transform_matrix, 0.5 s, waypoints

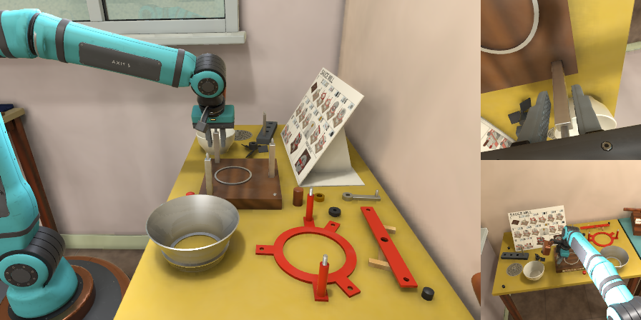R 493 -348 97, 32 20 -93, -53 85 0, 27. Base. Camera -187 -900 455, 74 51 -43, 56 -83 -2
matrix: -0.784 -0.532 0.319 0.493 -0.494 0.847 0.200 -0.348 -0.376 -0.001 -0.927 0.097; gripper: 0.027
base: 0.000 0.000 0.000

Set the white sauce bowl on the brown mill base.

matrix: -0.890 -0.379 0.254 0.517 -0.341 0.922 0.182 -0.338 -0.304 0.075 -0.950 0.175
